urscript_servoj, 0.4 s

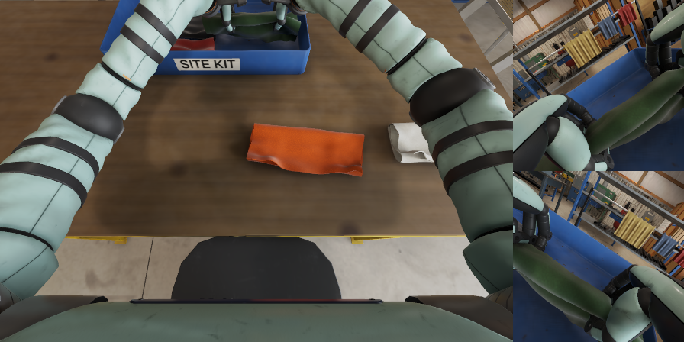R joints 82 32 -46 71 63 -74 76, 722 -45 59, 15 28 -95, 99 0 15, 0, tips 14 33 90, 16 46 90, 5 38 53. L joints 75 27 -32 74 55 -82 72, 720 58 60, 17 -27 -95, -98 -3 -17, 3, tips 12 -28 92, 15 -47 92, 6 -39 50. Torso joints 166. Base. Head 0 55. Camera 181 0 393, 37 0 -93, 0 -100 0
servoj([1.4340, 0.5608, -0.8106, 1.2387, 1.0935, -1.2833, 1.3311]) # right
rq_move(255) # right
set_thumb([0.014, 0.033, 0.090]) # right
set_index([0.016, 0.046, 0.090]) # right
set_middle([0.005, 0.038, 0.053]) # right
servoj([1.3080, 0.4641, -0.5512, 1.2903, 0.9539, -1.4289, 1.2636]) # left
rq_move(246) # left
set_thumb([0.012, -0.028, 0.092]) # left
set_index([0.015, -0.047, 0.092]) # left
set_middle([0.006, -0.039, 0.050]) # left
set_torso([0.166])
set_base([0.000, 0.000, 0.0000])
set_head([0.0000, 0.9593])

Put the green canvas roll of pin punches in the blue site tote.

servoj([1.4101, 0.5778, -0.8110, 1.3020, 1.0957, -1.3172, 1.3744]) # right
set_thumb([0.017, 0.047, 0.081]) # right
set_index([0.019, 0.034, 0.083]) # right
set_middle([0.006, 0.038, 0.054]) # right
servoj([1.2801, 0.4741, -0.5489, 1.3529, 0.9642, -1.4729, 1.3017]) # left
rq_move(253) # left
set_thumb([0.017, -0.047, 0.080]) # left
set_index([0.018, -0.035, 0.083]) # left
set_middle([0.006, -0.038, 0.052]) # left
